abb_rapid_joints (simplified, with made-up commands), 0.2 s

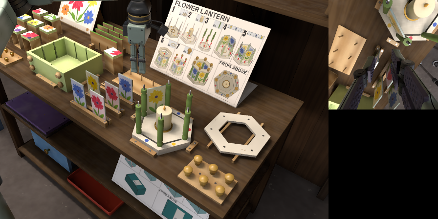R joints -20 105 82 100 74 95 3, 650 -262 192, 0 0 -100, -100 -9 0, 28. Torso joints 619. Camera -140 -526 701, 75 17 -64, 25 -97 4
MoveAbsJ [-20.1,104.8,81.7,99.7,73.9,95.4,3.2], v10, fine, tool0;
g_MoveTo 28.0;
Set_torso [618.8];

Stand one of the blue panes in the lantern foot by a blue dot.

MoveAbsJ [-22.3,103.7,80.8,100.4,74.7,96.2,13.9], v100, fine, tool0;
